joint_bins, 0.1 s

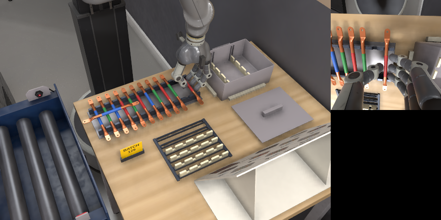R joints 2 44 23 118 -53 33 -41, 498 122 883, 0 -8 -100, 3 100 -7, 11, tips 0 -18 176, 30 16 178, 0 16 178, -30 16 178. Torso joints 862. Base. Camera 1222 -352 1714, -58 30 -75, 47 88 -1

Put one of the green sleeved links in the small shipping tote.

128 125 129 128 129 132 125 19 128 128 128 128 128 128 128 128 128 128 128 128 128 128 128 128
